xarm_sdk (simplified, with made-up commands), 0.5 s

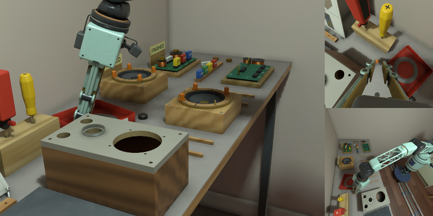R 1197 290 930, 31 15 -94, 44 -90 0, 29. Camera 614 1003 1316, 42 -83 -38, -90 -45 -2
arm.set_servo_cartesian([1196.9, 289.9, 930.4, 179.8, -20.0, 25.9])
arm.set_gripper_position(141)

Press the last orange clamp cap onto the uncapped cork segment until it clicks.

arm.set_servo_cartesian([1210.3, 304.1, 912.8, 179.6, -22.2, 30.1])
arm.set_gripper_position(140)
